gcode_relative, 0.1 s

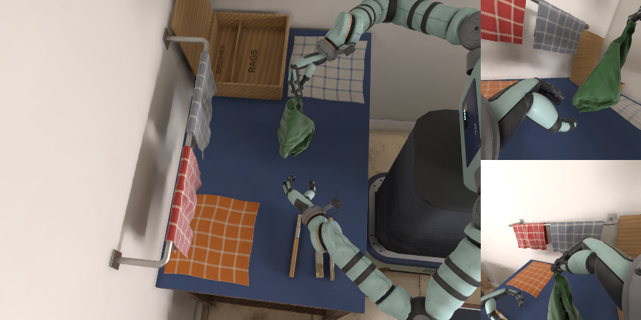R 531 -57 333, 8 81 -58, 99 1 15, 0, tips 12 46 103, 18 37 103, 3 45 108. L 505 118 137, -11 -85 -51, -98 18 -7, 41, tips 13 -13 104, 17 -66 105, 3 -66 105. Base. Camera 519 560 1364, 13 -37 -92, -99 -12 -9

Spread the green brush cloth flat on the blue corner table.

T1 G91 G1 X3.2 Y1.1 Z10.8 A1.8 B-0.9 C0.2 S0.0
T2 G91 G1 X3.8 Y0.4 Z1.5 A-1.7 B0.5 C-0.1 S40.7
